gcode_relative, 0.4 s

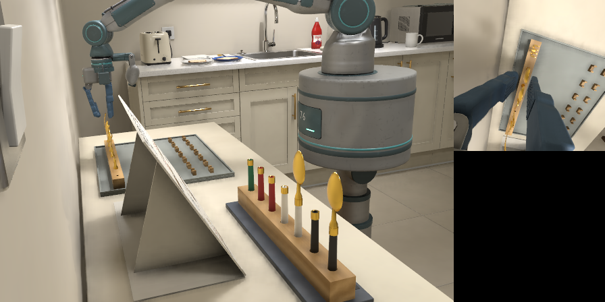R 728 -264 143, 1 0 -100, -100 1 -1, 22. Base. Camera 787 1184 444, -28 -91 -30, -95 31 -4

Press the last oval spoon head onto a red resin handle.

G91 G1 X-1.2 Y0.1 Z-8.1
